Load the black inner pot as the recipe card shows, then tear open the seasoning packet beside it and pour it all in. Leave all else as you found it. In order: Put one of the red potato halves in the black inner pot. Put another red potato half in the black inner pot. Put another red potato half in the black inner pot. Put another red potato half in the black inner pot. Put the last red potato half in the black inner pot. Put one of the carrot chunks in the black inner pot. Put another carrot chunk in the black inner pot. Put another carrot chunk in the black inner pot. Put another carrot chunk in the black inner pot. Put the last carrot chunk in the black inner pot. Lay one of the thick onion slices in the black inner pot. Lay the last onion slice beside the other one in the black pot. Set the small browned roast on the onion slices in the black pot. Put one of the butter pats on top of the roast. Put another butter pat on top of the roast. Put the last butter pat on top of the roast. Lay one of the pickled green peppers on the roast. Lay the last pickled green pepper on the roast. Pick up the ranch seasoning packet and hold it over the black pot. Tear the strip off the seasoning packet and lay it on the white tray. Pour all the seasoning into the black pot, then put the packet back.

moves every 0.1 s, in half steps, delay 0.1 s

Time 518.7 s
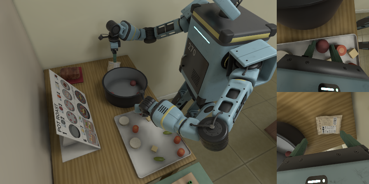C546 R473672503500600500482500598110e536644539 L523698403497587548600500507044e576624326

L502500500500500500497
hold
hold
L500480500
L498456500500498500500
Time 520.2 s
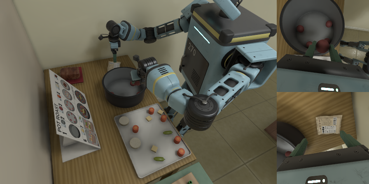C546 R473673503500600500482500598110e536644539 L511658430485588546595500531044e561606336

L412500598500480502500e437500607
L407504588500482502500e448502610
L411524574500484502500
L426552558500488500500
L448580540500492500500
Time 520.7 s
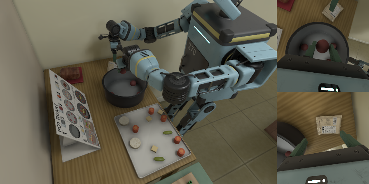C546 R473672503500600500482500598110e536644539 L488661453478588543589500546044e545607365

L469600526500494502500
L480610518
L482606516500498502500e505554546
L483592514e507544544
L489574509500498502500
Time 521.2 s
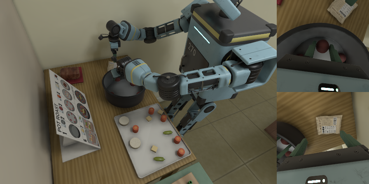C546 R473673503500600500482500598110e536644539 L480687461476588542587500550044e544621381

L493554507
L496540502
L498522502
hold
hold
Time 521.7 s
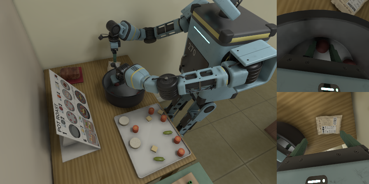C546 R473672503500600500482500598110e536644539 L479698462475587542586500550044e546628388

hold
L500500498500500500513
hold
L500500500
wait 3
L502480498
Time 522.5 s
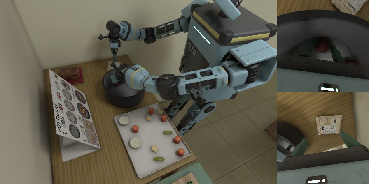C546 R473672503500600500482500598110e536644539 L479698462475587542586500550057e546628388

L505456493498500498500
L512428483494500497500
L521410472487500493500e486434459
L529400451483500490500e487420453
L537404432478502486491
